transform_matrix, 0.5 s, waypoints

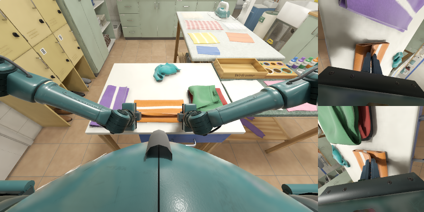R 430 -118 858, 67 6 -74, -75 0 -67, 4. L 434 113 859, 66 -8 -75, 75 1 66, 5. Base. Head 0 52. Camera 105 0 1335, 62 0 -78, 0 -100 0
right matrix: 0.042 -0.745 0.666 0.430 -0.998 -0.003 0.060 -0.118 -0.043 -0.667 -0.744 0.858; gripper: 0.004
left matrix: 0.050 0.749 0.660 0.434 0.997 0.005 -0.082 0.113 -0.065 0.662 -0.747 0.859; gripper: 0.005
base: 0.000 0.000 0.000
head: -0.001 0.901

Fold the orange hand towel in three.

right matrix: 0.050 -0.761 0.647 0.430 -0.997 -0.004 0.072 -0.118 -0.052 -0.649 -0.759 0.863; gripper: 0.030
left matrix: 0.049 0.761 0.647 0.433 0.997 0.005 -0.081 0.113 -0.065 0.649 -0.758 0.864; gripper: 0.030
